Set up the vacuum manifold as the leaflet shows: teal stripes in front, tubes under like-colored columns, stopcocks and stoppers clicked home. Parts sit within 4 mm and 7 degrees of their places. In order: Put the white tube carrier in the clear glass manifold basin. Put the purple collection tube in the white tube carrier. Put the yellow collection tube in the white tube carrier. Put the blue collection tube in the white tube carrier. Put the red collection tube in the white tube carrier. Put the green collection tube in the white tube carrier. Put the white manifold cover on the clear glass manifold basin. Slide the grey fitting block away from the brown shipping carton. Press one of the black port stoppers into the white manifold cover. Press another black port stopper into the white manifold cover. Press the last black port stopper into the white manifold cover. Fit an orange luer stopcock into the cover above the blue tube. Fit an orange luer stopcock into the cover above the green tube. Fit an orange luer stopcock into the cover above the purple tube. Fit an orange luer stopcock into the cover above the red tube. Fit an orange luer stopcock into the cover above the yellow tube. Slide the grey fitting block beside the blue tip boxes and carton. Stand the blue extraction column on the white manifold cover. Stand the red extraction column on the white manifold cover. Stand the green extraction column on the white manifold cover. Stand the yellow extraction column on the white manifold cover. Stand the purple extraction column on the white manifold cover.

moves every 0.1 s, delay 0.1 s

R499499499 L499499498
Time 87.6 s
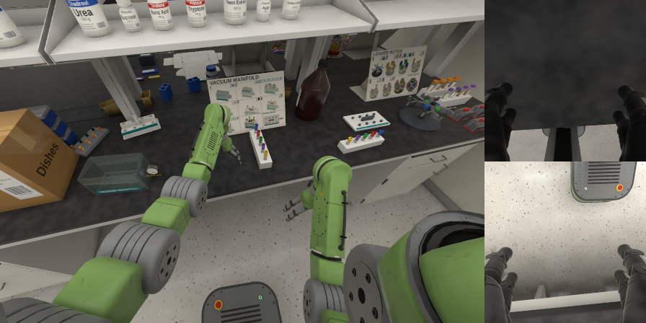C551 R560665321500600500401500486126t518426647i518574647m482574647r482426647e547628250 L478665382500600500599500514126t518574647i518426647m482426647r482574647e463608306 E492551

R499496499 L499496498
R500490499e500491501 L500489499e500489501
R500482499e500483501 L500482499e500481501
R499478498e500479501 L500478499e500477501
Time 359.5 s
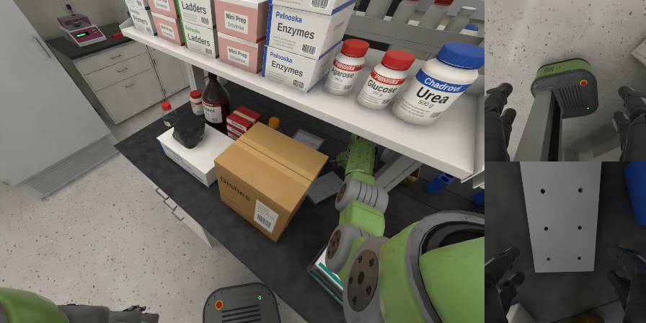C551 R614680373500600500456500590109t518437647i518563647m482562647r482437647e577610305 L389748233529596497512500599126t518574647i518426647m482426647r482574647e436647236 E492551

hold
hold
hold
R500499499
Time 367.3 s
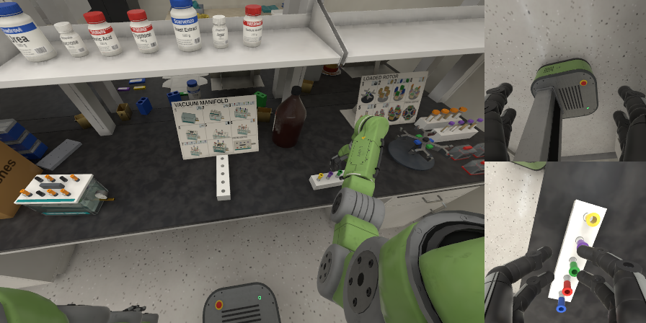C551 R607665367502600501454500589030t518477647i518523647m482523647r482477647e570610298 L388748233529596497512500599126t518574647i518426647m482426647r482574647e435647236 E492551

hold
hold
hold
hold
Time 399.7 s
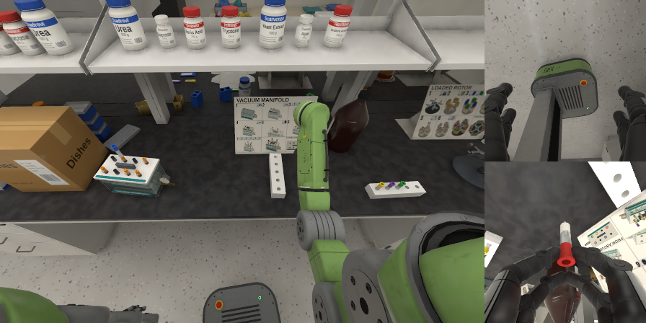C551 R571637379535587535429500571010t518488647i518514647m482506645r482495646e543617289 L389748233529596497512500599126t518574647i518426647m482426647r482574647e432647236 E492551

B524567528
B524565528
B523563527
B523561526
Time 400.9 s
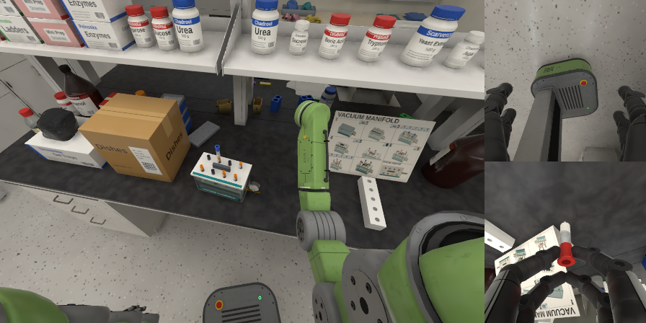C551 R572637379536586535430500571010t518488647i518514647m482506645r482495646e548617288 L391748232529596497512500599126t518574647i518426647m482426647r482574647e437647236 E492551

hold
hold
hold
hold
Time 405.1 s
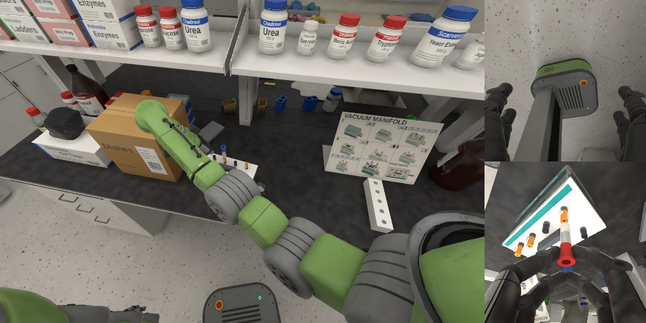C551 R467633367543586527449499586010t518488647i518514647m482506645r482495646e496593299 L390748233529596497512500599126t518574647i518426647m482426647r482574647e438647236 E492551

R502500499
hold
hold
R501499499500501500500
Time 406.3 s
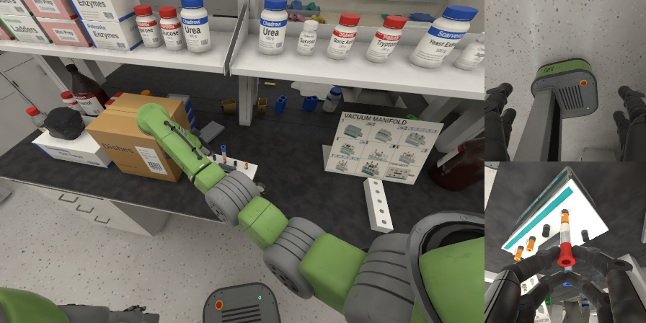C551 R467636367543586526449499586010t518489647i518514647m482506645r482495646e495595299 L390748233529596497512500599126t518574647i518426647m482426647r482574647e438647236 E492551

hold
R502500499
hold
hold
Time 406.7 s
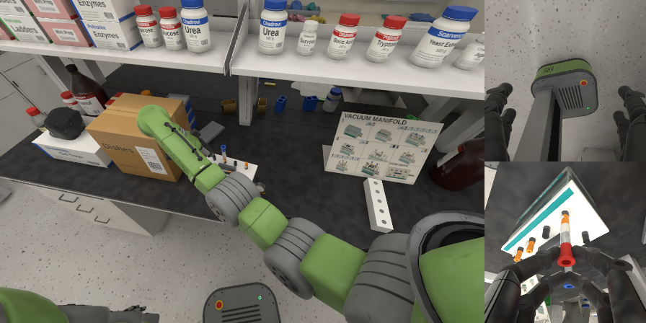C551 R467636367543586526449499586010t518489647i518514647m482506645r482495646e496595299 L390748233529596497512500599126t518574647i518426647m482426647r482574647e438647236 E492551

hold
Rt500506498i500491497m500493497r500507497
Rt501500500i500499500m500499500r500501500
Rt500499500i500501500m500501500r500499500
Rt500499500i500501500m500501500r500499500
Rt500498499i500502499m500502499r500498499
Rt500497500i500502500m500503500r500498500
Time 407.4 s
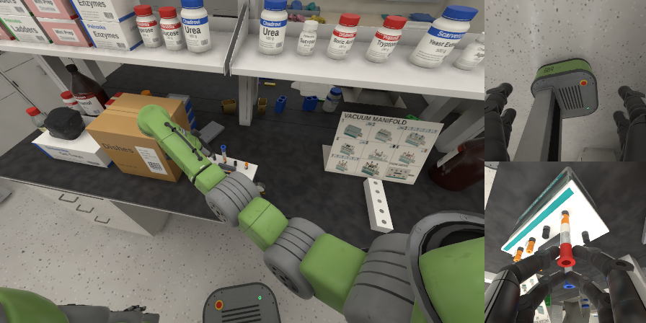C551 R467637367543586526449499586014t519486647i518516647m482508646r482492646e496595299 L390748233529596497512500599126t518574647i518426647m482426647r482574647e438647236 E492551

Rt500492499i500508499m500511500r500488500
Rt500492500i500508500m500513501r500486501
Ri500505500m500511501
Ri500501500
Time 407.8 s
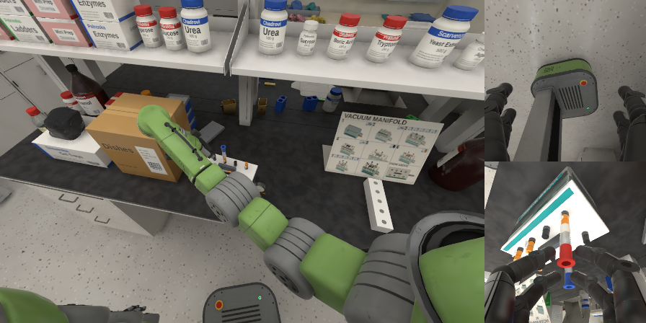C551 R467637367543586526449499586030t519478646i518524647m482519646r482480646e496595299 L390748233529596497512500599126t518574647i518426647m482426647r482574647e438647236 E492551

Ri500499500
hold
Rm500501500
hold
R502498499
R502496499
R501492499
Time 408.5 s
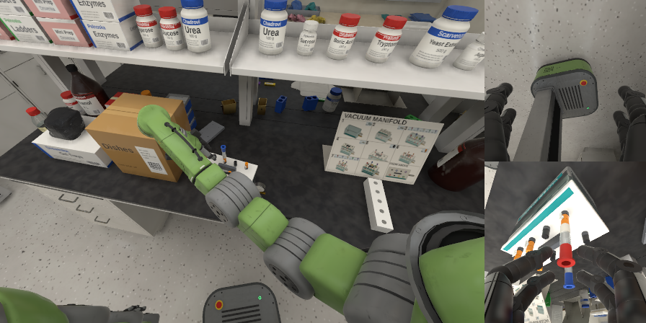C551 R467636367543586526449499586029t519477647i518523647m482522647r482478647e496595299 L390748233529596497512500599126t518574647i518426647m482426647r482574647e438647236 E492551

R501487499
R501482498
R502478498
R502481499
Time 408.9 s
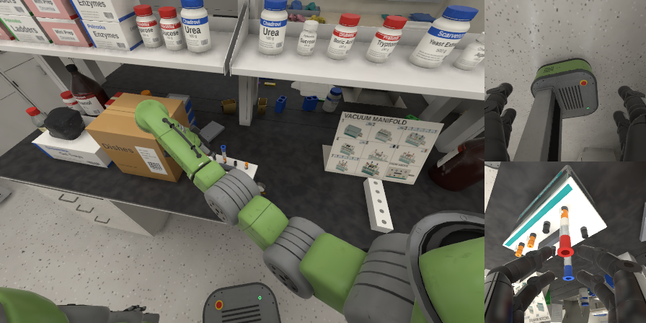C551 R467631367543586526449499586029t519477647i518523647m482522647r482478647e495590299 L390748233529596497512500599126t518574647i518426647m482426647r482574647e438647236 E492551

R502490499
hold
hold
hold
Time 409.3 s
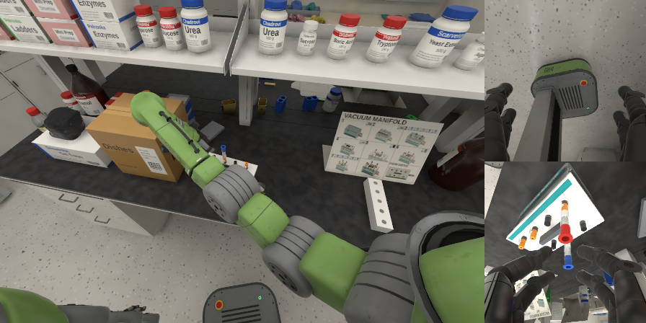C551 R467627367543586526449499586029t519477647i518523647m482522647r482478647e495589299 L390748233529596497512500599126t518574647i518426647m482426647r482574647e438647236 E492551

B500498499
B498492497
B497484494
B495475490
B493467486
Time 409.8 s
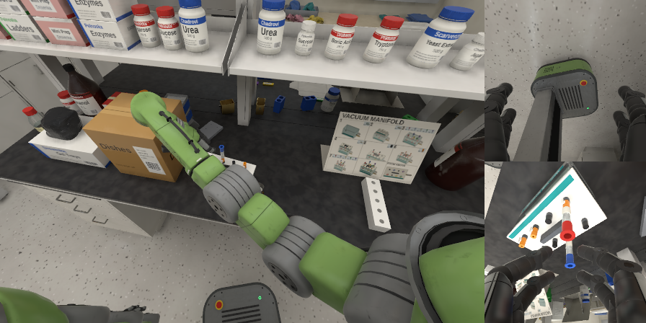C551 R468627367544586526449499586029t519477647i518523647m482522647r482478647e498589299 L392748233529595497512500599126t518574647i518426647m482426647r482574647e441648236 E492551

B491459483
B490452481
B488446478
B487441476
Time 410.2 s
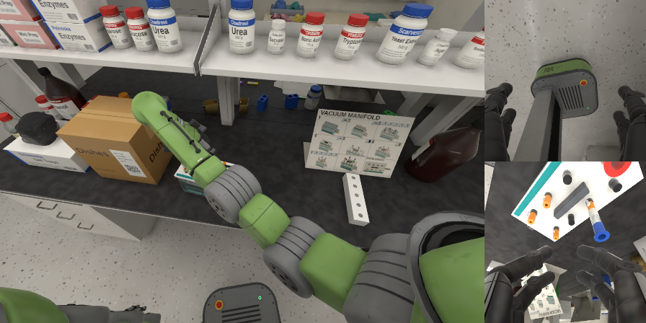C551 R467627367543586526449499586029t519477647i518523647m482522647r482478647e496589299 L391748232529596497512500599126t518574647i518426647m482426647r482574647e439648236 E492551

B486437474
B485433473
B484430471
B483428471
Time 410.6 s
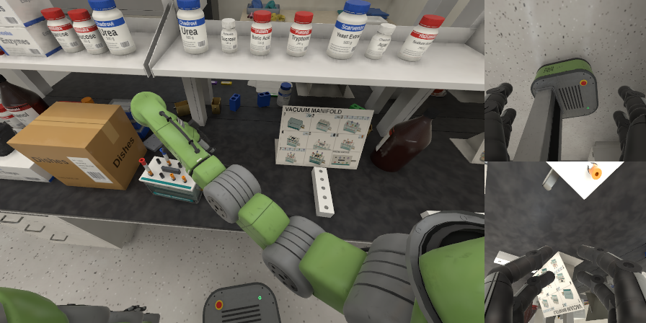C551 R467627367543586526449499586029t519477647i518523647m482522647r482478647e496589299 L391748232529596497512500599126t518574647i518426647m482426647r482574647e439647236 E492551

B483428470
B484429471
B485431471
B485433473
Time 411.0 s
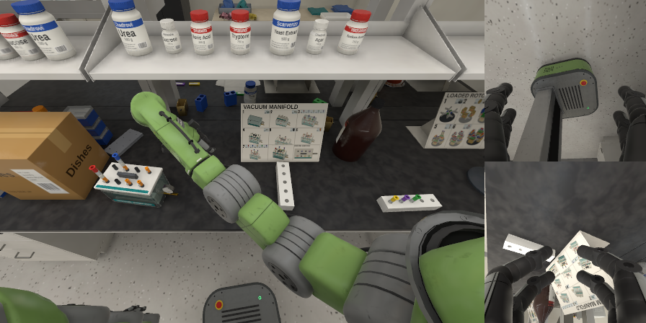C551 R466627367543586526449499586029t519477647i518523647m482522647r482478647e499589299 L390748232529596497512500599126t518574647i518426647m482426647r482574647e441647236 E492551

B486437474
B487442477
B489448479
L500500499 B490454481
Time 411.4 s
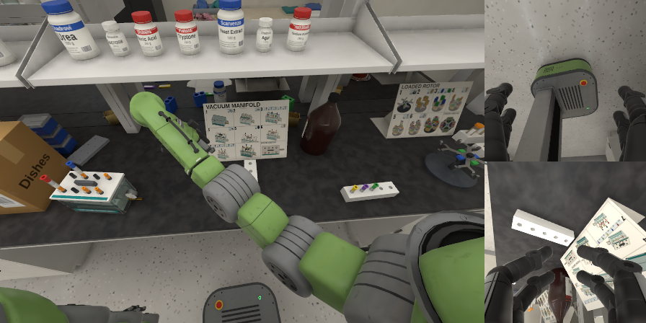C551 R466627367543586526449499586029t519477647i518523647m482522647r482478647e497589299 L389748232529596497512500599126t518574647i518426647m482426647r482574647e439647236 E492551

B492462484
B493470488
B495478491
B497486494
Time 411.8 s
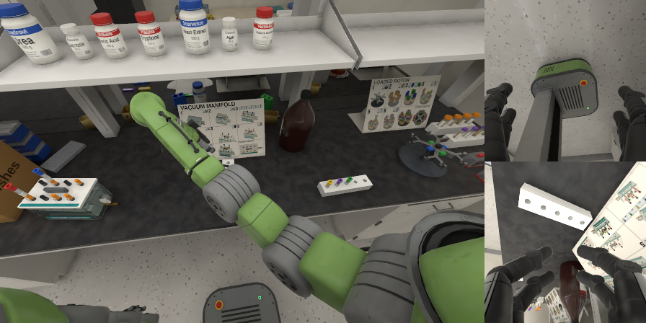C551 R466627367543586526449499586029t519477647i518523647m482522647r482478647e494589299 L389748232529596497512500599126t518574647i518426647m482426647r482574647e437647236 E492551

hold
hold
hold
hold
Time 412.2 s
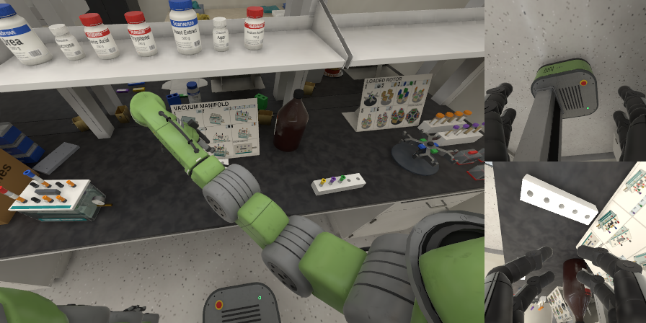C551 R466627367543586526449499586029t519477647i518523647m482522647r482478647e494589299 L390748233529596497512500599126t518574647i518426647m482426647r482574647e437647236 E492551

hold
hold
hold
hold
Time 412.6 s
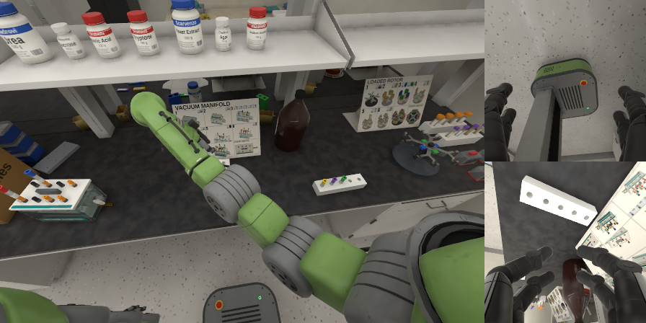C551 R467627367543586526449499586029t519477647i518523647m482522647r482478647e495589299 L390748233529596497512500599126t518574647i518426647m482426647r482574647e438647236 E492551

hold
hold
R503498499r500499500
R518494499500499501500
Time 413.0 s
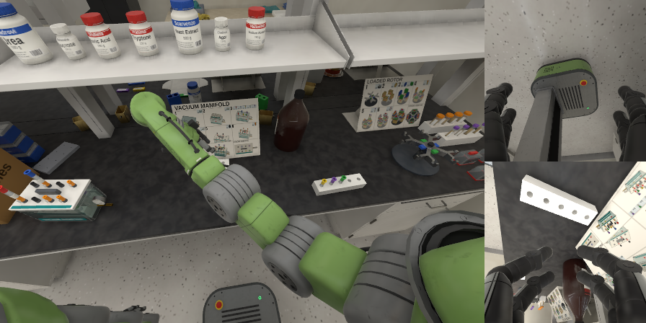C551 R467627367543586526449499586029t519477647i518523647m482522647r482478647e495589299 L390748233529596497512500599126t518574647i518426647m482426647r482574647e438647236 E492551

R537492500499498502500e525505494
R555496500498495503500e539510490
R565501501496492505500
R570507501495491506500
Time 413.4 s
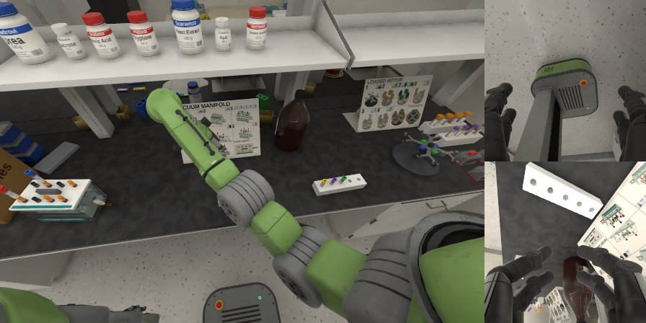C551 R483626368538588527445498583029t519477647i518523647m482522647r482477647e511594294 L390748233529596497512500599126t518574647i518426647m482426647r482574647e438647236 E492551

R571509501495491505500
R570512502494491505500
R569513502494490505500
R569515502494491504500
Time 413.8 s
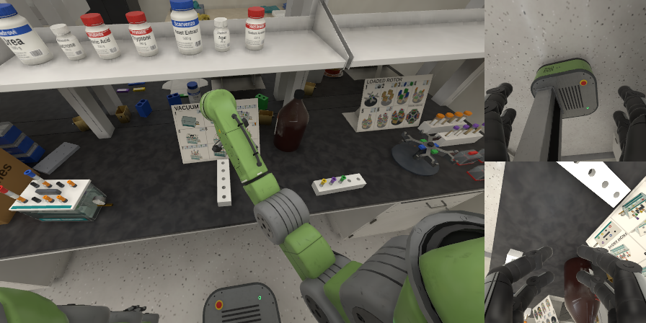C551 R510630369526593525434499575029t519477647i518523647m482522647r482477647e528603290 L390748233529596497512500599126t518574647i518426647m482426647r482574647e437647236 E492551

R569515501494491504500e534510492
R569516501494491504500e532506494
R569517501494491505500
R568518502494491504500
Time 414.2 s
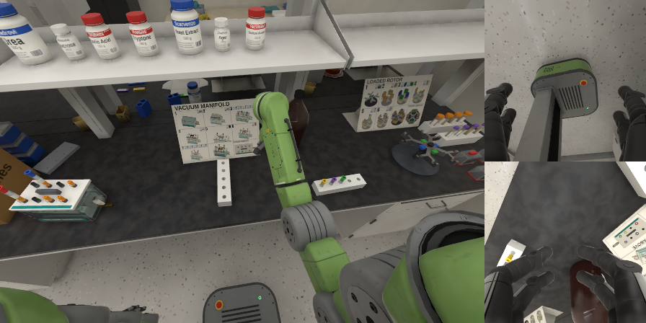C551 R538637369517597520424500565029t519477647i518523647m482522647r482477647e542607287 L390748233529596497512500599126t518574647i518426647m482426647r482574647e437647236 E492551

R567518502494491504500
R567519502495491503500
R567519501495491503500
R566520501494491503500
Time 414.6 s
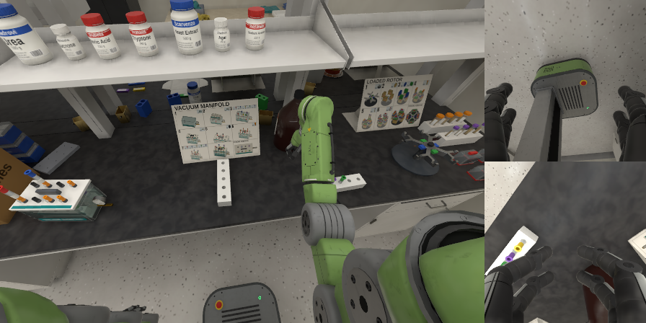C551 R569646370507599512415500553029t519477647i518523647m482522647r482477647e553608290 L390748233529596497512500599126t518574647i518426647m482426647r482574647e437647236 E492551

R566521502494492503500e529492516
R565523502494492503500e531492519
R564524501495492502500e533493520
R562526501495493501500e533495520 Le501501500
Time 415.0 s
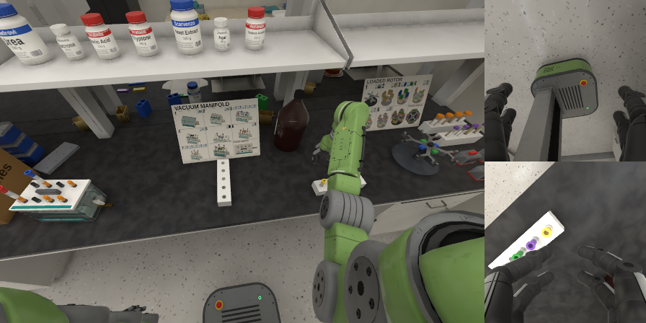C551 R592654371501600504410499543029t519477647i518523647m482522647r482477647e567605298 L390748233529596497512500599126t518574647i518426647m482426647r482574647e437648236 E492551

R559527501496494501500
R549527501
R536524501
R519514500
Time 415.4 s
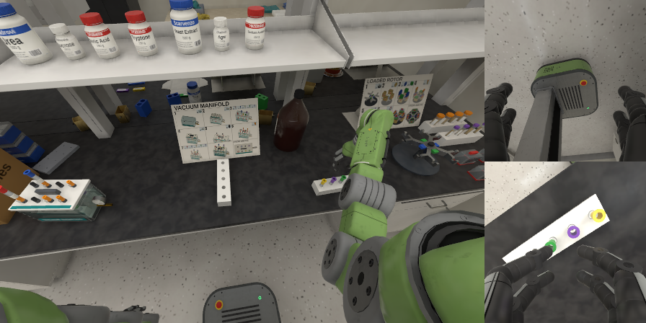C551 R614665371499600499407499537029t519477647i518523647m482522647r482477647e578603304 L389748232529596497512500599126t518574647i518426647m482426647r482574647e436647236 E492551

R506504499
hold
hold
hold
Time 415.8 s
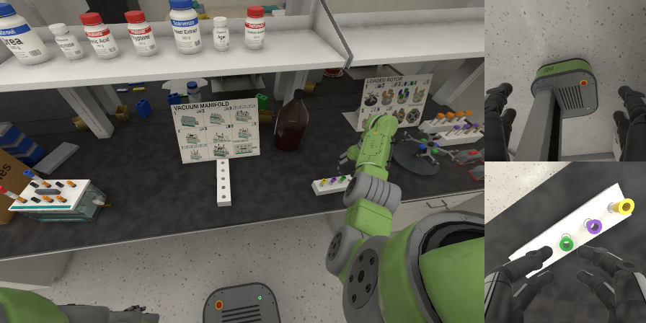C551 R618668371499600500407500537029t519477647i518523647m482522647r482477647e579603305 L389748233529596497512500599126t518574647i518426647m482426647r482574647e437647236 E492551

hold
R499499501
hold
R498498500
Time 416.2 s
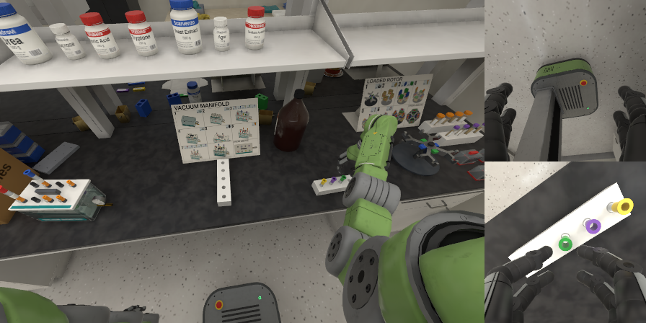C551 R618668372500600500407500537029t519477647i518523647m482522647r482477647e579603305 L389748233529596497512500599126t518574647i518426647m482426647r482574647e437647236 E492551

hold
R499499499
hold
R500503499
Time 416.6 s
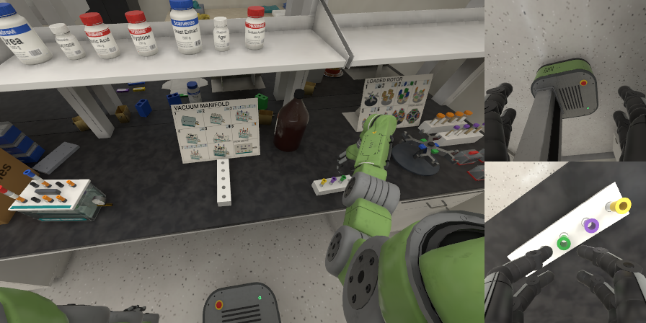C551 R617668372500600500407500537029t519477647i518523647m482522647r482477647e579603305 L389748233529596497512500599126t518574647i518426647m482426647r482574647e437647236 E492551

R501513498
R501521498
R501522498
R500517498t500505500i500496500m500495500r500505500
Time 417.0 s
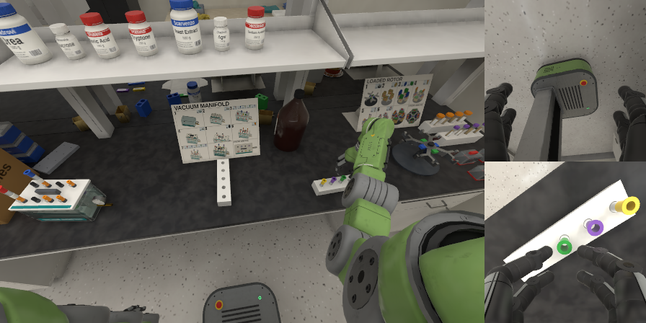C551 R618675372500600500407500537029t519477647i518523647m482522647r482477647e579606305 L389748233529596497512500599126t518574647i518426647m482426647r482574647e437647236 E492551

R499510498i500495500
R499505499t500505500i500495500m500495500r500505500
Rt500505500i500495500m500495500r500505500
R500500499t500505500i500495500m500495500r500505500
